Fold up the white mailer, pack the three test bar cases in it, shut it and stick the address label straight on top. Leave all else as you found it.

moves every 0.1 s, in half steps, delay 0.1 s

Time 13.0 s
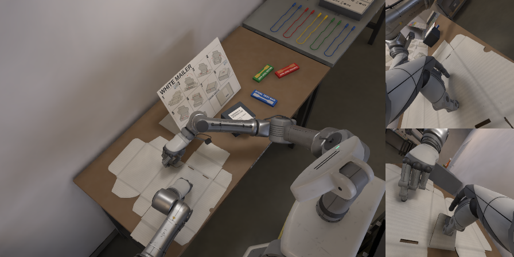C555 R455835434467590473430457443010t517531621i519567621m507547574r489544566e573800451 L467841401484598514441502419046t512492633i516406635m506453580r489457572e440767294

R495534494t500504500i501496500m500499500 L502524497
R500520497t500505500i501496500m500500499r500501499 Lt500499501i504493501
R500504500501500498500t499496502i499507502m500500502r500499504
R498476499506500492500t499493502i498509502
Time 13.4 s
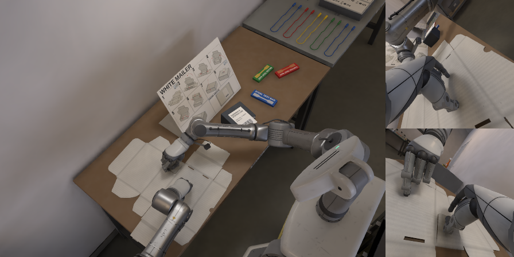C555 R453841433466590473430456444003t517535621i520563622m507547574r489544567e572803448 L467841401484598514441502419046t512492634i516406635m506453580r489457572e440767294

R497452500511500486500t499495502i499505502r500499504 Li504493500
R504438511514500483500t499494501i499503501m500500504
R517434524515500484500
R545438527511496489500t499496499i499505499
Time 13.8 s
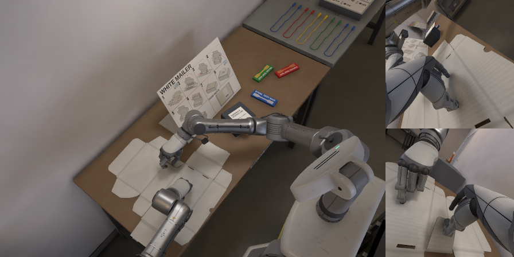C555 R454831434475595480426469440015t516528623i518571624m507547579r489543571e570797452 L467841401484598514441502419046t512491634i516406636m506453580r489457572e440767294

R570448527505490494500t499495499i499508499
R589468519501488496500t499495499 Lt500501500i504493499
R595486508501488496500
R598502501501486496500
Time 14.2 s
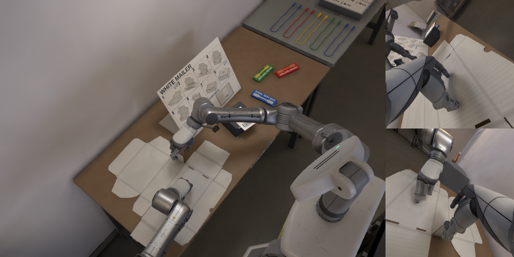C555 R470822439481597484429475435025t515522622i517579623m507547580r489543571e580792461 L467841401483598514441502419046t512492634i516406635m506453580r489457572e440767294

R601514495501486496500
R599522486502488494500
R595528475504488495500 Lt500501500
R590534466502486497500 Li503493501
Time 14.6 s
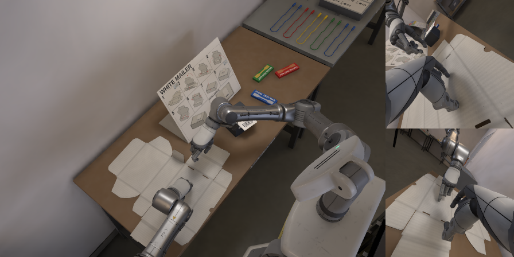C555 R491824437485598485434479428026t515521622i517580623m507547580r489543571e597791463 L467841401483598514442501419046t512492634i516406634m506453580r489457572e440768294

R588540459501486496500
R587542456501488496500
R580542459501488496500
R551548476 Lt500501500
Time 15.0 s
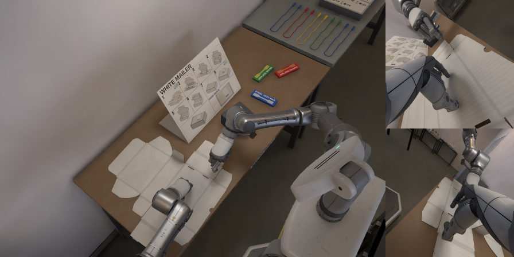C555 R511833428488598486440482422026t515521622i517580623m507547580r489543571e614793462 L467841401484598514441502419046t512492634i516406635m506453580r489457572e440767294

R518554494 Li503492500
R502548501
R497536498e494518485 Lt500501500
R493518489e490516487
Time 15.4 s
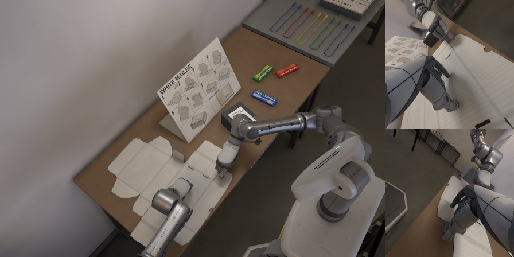C555 R515843427489598486442482421026t515521622i517580623m507547580r489543571e619795458 L467841401484598514441502419046t512492633i516406635m506453580r489457572e440767294

R488506483e486512492
R486502482e484510495
R488500483e486510495
R491494488500500500500t500502501
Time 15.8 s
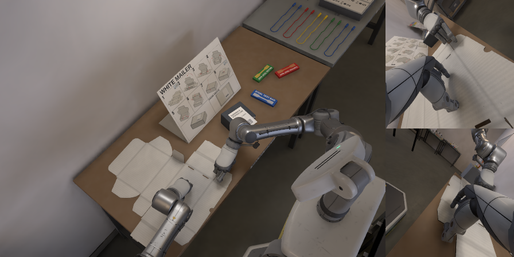C555 R513844423490598486442483421029t514518622i517580623m507547580r489543571e617798456 L467841401484598514441502419046t512492633i516406635m506453580r489457572e440767294

R495488494t501505501 Li503491499
R495484496t501507500
R495480496t502509499
R495476494t502510499 Li503491500
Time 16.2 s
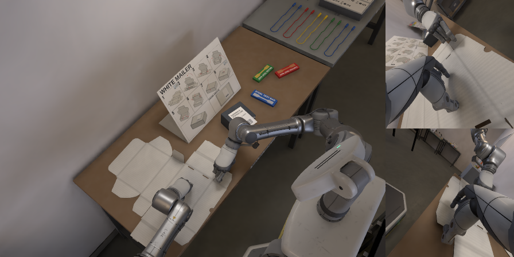C555 R512842423490599486442483421032t514515623i517580623m507547580r489543571e616798457 L467842402484598514441502419047t512493633i516406635m506453580r489457572e440767294

R493470492t502511498
R488464486496498502500t502512498 Lt500501501
R485460481494498505500t501506500i500499501 Li503490500
R480460474488498509500i500497500
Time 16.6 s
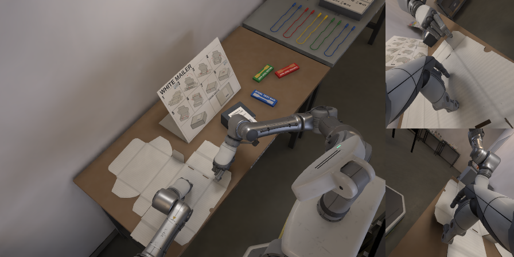C555 R511835421489598485442481421031t514516622i517580623m507547580r489543571e615796458 L467841402483598514441502419047t512493634i516406635m506453580r489457572e440767294

R476464469484500511500t501507500i501495499m500500498r500500498
R473474464481500515500t501508500m500500497
R469486458478498516500t501510499i501496499m500500497r500501497 Lt500501500
R467504454480498512500t501509499i501496499m500500497 Li503491500
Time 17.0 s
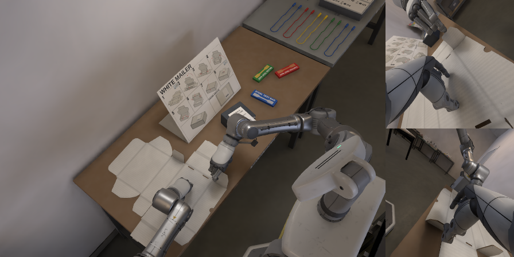C555 R506827415481595475444468423025t515520622i518575622m507547578r489543569e613798458 L467841402483598514441501419047t512492634i516406635m506453580r489457572e440767294

R468516457487500510500t500505499i500497500r500501498
R474524465492500507500t500504500i500497500r500500499
R478532470495500504500t500503500i500498500
R482540474495500504500t500504500i500497500 Li503492500
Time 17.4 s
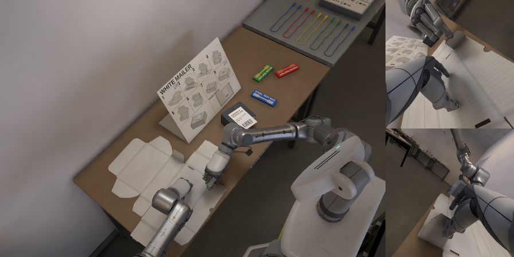C555 R500831406476591466447459426016t516527621i518571622m507547576r489544567e609804452 L467841401483598514441501419046t512492634i516405635m506453580r489457572e440767294

R486542479t500504500i500497500
R491538485t500504500i501496500
R493532492t500505500i501495499 Lt500502499
R497520498t500506499i501494498 Li503492500
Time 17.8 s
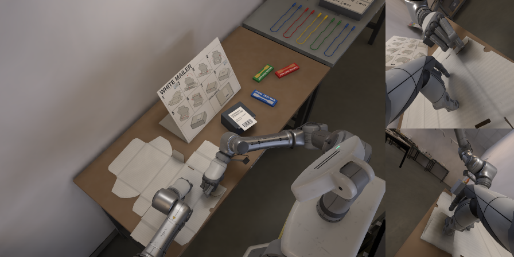C555 R497839401475590465447457427010t517531621i519567622m507547576r489544567e607809447 L467841401483598514441501419046t512492634i516405635m506453580r489457572e440767294

R498504499t500505499m500500499r500500499
R498476499508502496500t500501500i500499500m500500501r500500501e491496505 Lt500502500
R498452499516502489500t499498501i499505502m500500502r500500503e478486518 L502520497i503493500
R507438511518500486500t498492502i498511503m500501504r500499504e477472533 L502504497
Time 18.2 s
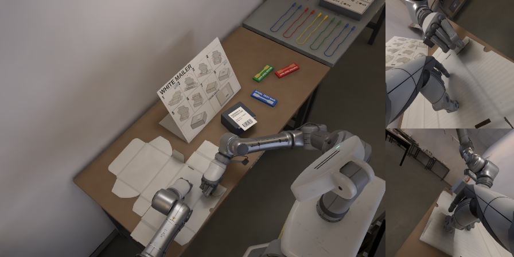C555 R496837401477592468446461426003t517536621i519563621m507547576r489544567e606809447 L467841401484598515441502419047t512492633i516405635m506453580r489457572e440767294

R515438519517500488500t498492501i498510502m500500502 L502488497
R513460515511500493500i499507501m500500502r500500502 L503484500
R508484503m500500502r500500501 Lt500499500i498503500
L504496498i497506500
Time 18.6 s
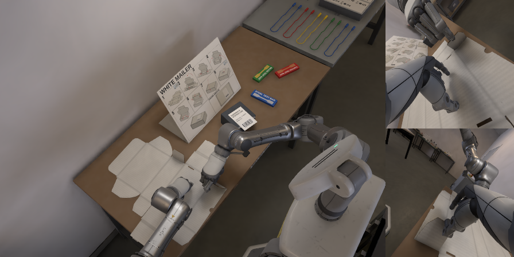C555 R498828405483596478443472423017t516527622i517575624m507547579r489543571e603803453 L467840401484598513441501419052t511494633i519398635m506453580r489457572e439766294

Li497507500
Li499504500
hold
Rt500499500
R503502500
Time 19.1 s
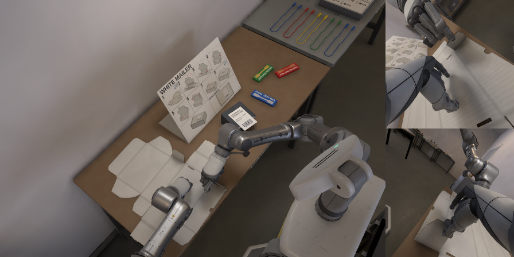C555 R498828404483596478443472422018t516527622i517575624m507547580r489543572e603803453 L467840401484598512441500419047t512493633i516405635m506453580r489457572e439765294

Rt500499501
hold
hold
Rt500498501
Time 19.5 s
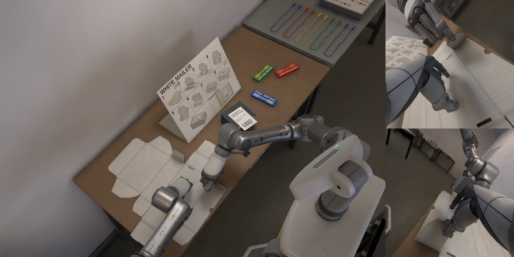C555 R499828404483596478443472422018t516528622i517575624m507547580r489543572e603803453 L467840401483598512441500419047t512493633i516405635m506453580r489457572e439765294

R497490508506500499500t499494501i500503500 L490484490500496497500t501496497i500504497
R488472526516500499500t498490500i499506500 L470456474502492491500t502493493i500507493
R474468530520502500500t498489502i499509502 L450442466503488487500t502490490i500509490
R458482521523502500500t498490505i499510506 L438448469503488487500t502490492i500509492
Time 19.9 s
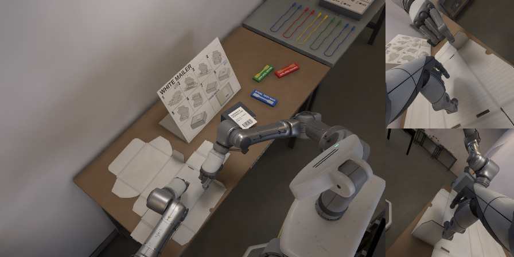C555 R497824409483597485443478421027t515520623i517579624m507547580r489543572e601801455 L463834398487598513444503417038t513487628i516412630m506453580r489457572e438762291

R444502507524502501500t497487508i500510508 L426466478503488487500t500493500i501507500m500500499r500500499e487440477
R430518496524502501500t498492508i500509508 L415482485502488484500t499503502i500500499m500501500
R427530489524502501500t498493505i500506505 L409492490502486484500t500501498i500501498m500501500
R433538488524502501500t500499503 L407496493503486487500t500500497i500500497m500500501
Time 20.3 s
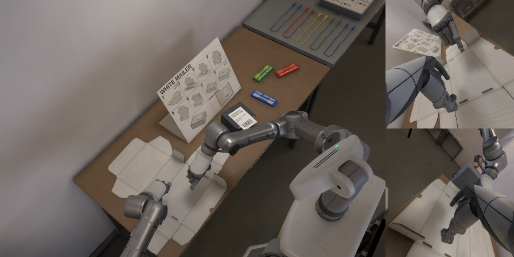C555 R483826411484599502442492419047t512507632i516593633m507547580r489543572e587799456 L446828394497599514453511412030t514482626i517418626m506453580r489457571e435749284

R450550489519502502500t500501501 L411500491503488487500t501497497i500501499r500500501
R469562494 L416506488501488486500t500495501i501507499m500500499r499500500
R487560497 L428520482500490490500t500486499i502516495m500500497r500500497
R497542498 L443536476501494496500t500499500i500499500m500500499r501500500
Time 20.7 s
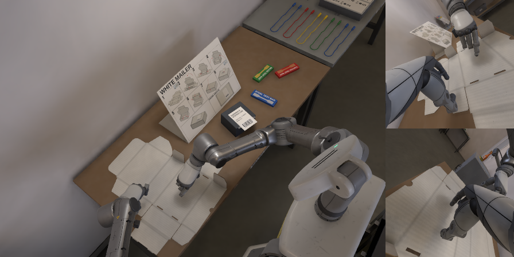C555 R473838410484598512441500419047t512508634i516595635m507547580r489543572e577801450 L427829392505599516463517409024t515478623i517423623m506453580r489457571e436751283

R501528498 L462538478m500500501r500500501
R503522500 L484520488r500500502
R504522501
Ri500501501
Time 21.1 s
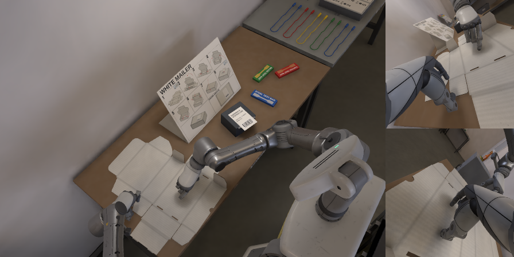C555 R473842409482598512441499419047t512507633i516593634m507547580r489543572e577803448 L420835388506598517464518408025t515478622i517420623m506453580r489457571e437757283

R503522502
Ri501502501
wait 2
Ri501503501
L502498501
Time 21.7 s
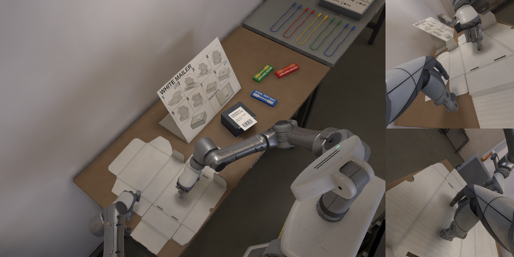C555 R473842409481598512442498419047t511507633i516593635m507547580r489543572e577804448 L420835388506598516464518408026t515478622i517420623m506453580r489457571e437757284

Rt500502501
Ri501504500
hold
Rt500501500i502504500
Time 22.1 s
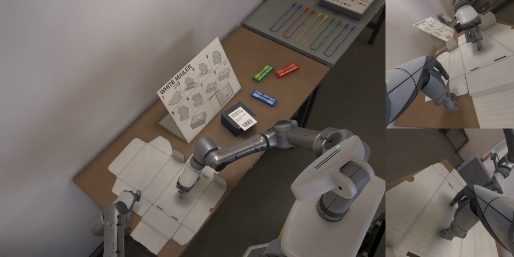C555 R473842409481598512441499419047t512508634i516593635m507547580r489543572e577804448 L420835388506598516464518408026t515478622i517420623m506453580r489457571e437757284

L499504502
Ri502505500 L498524503
L498546503498500499500
L500546503
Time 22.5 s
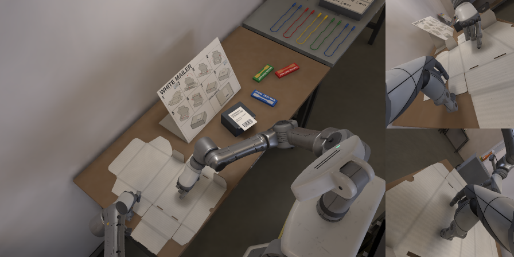C555 R473842409482598512441499419047t512508634i516594635m507547580r489543572e577804448 L420838388506598516464517408026t515478622i517420623m506453580r489457571e438759285

L502534504e505518516
L507518511
L512504517
L515504519
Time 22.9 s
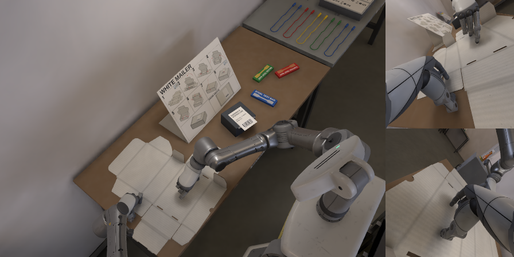C555 R473842409482598512441499419047t512508634i516594635m507547580r489543572e577804448 L420844390506599516465517408025t515478622i517420623m506453580r489457571e439763288

L515502517
Ri501505500 L511498511t500500501
L508492506
L506486505t501496500
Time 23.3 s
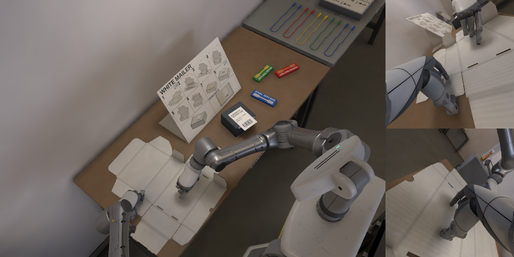C555 R473842409482598512441499419047t512507634i516593635m507547580r489543572e577804448 L422844392506599515464517408030t514483623i517420623m506453580r489457571e439763290

Ri501506500 L506480505t501494499
L505474506t501493499
L507470508t502491499
Ri501507500 L510462513504498498500e494480498
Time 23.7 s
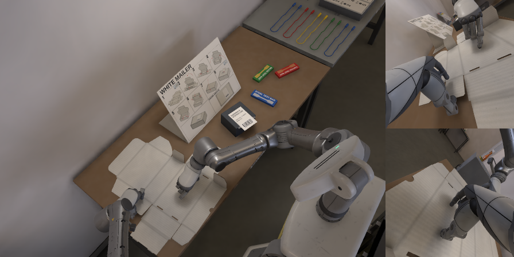C555 R473842409482598512441499419047t512507634i516593635m507547580r489543572e577804448 L423839393506599516464517408031t514484623i517420623m506453580r489457571e438761289

L515458519508500496500t501496500i500502500e496482495
Ri502507500 L523458526512500494500t500494499i500503499
L527464531518500494500t501492499i501505499m500500498r500500498
L532474537523500490500t501491499m500500497r500500497
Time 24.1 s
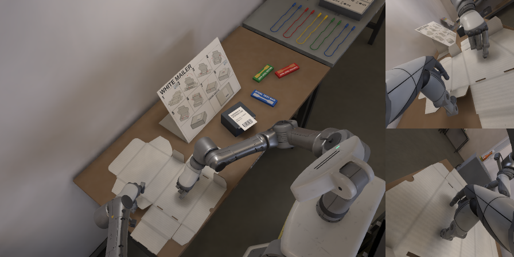C555 R473842409482598512441499419047t512508634i516593635m507547580r489543572e577804448 L425830397508597522465523409031t514485622i517422623m506453580r489457571e437757287

Rt500501500i502507500 L536486541524500488500t501490499i500504499
L538508542520500490500t500491500i500504499m500500497r500499498
Ri502508500 L536524541515500494500t500495501i501505499r500499498
L533536536509500495500t500497502i501506499m500500498e513540525
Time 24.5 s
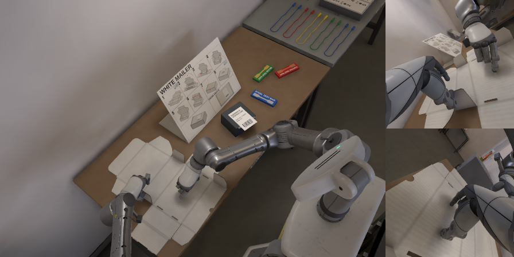C555 R473842409482598512441499419046t512508633i516594635m507547580r489543572e577804448 L432827405514592536467538414015t516471620i518427622m506453576r489456568e439763288

L527534534508500496500t499498501i500503501
L520538526507500498500t500497501i500502501
Rt500499500 L518540519t500497500i500503500
Ri501506500 L513540513t500496499i501505499
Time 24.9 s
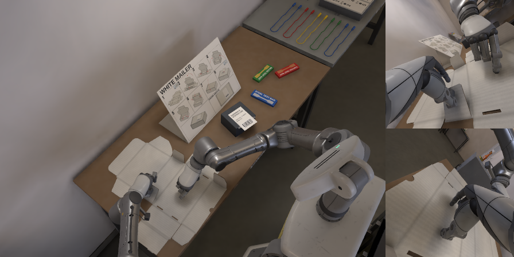C555 R473842409482598512441499419046t512509633i516595635m507547580r489543572e577804448 L438836412516590540468543416011t516470621i518431622m507453575r489456567e442771293

L507534508t500495499i501506499
L502520504t500494499m500499499r500500499
L502502501t499504502i499493502m500500502r500501505
L500478503492500504500t499507502r500501505
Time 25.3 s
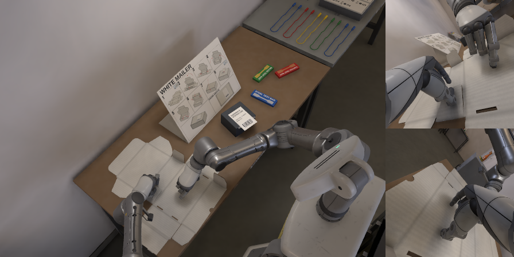C555 R473842409481598512441498419047t512508633i516594635m507547580r489543572e577804448 L439841414516590540468543416003t517465621i519437622m507453574r489456566e444776295

Rt500499501i501507500 L499454502482500506500t499506502i499495502m500500502e467418513
L491436493478498508500t499507501i499496500m500500502e463398509
L481434475481500508500t499503500m500500504e470404497
L486440449486506505500t499504500i499495500m500500502e480430467
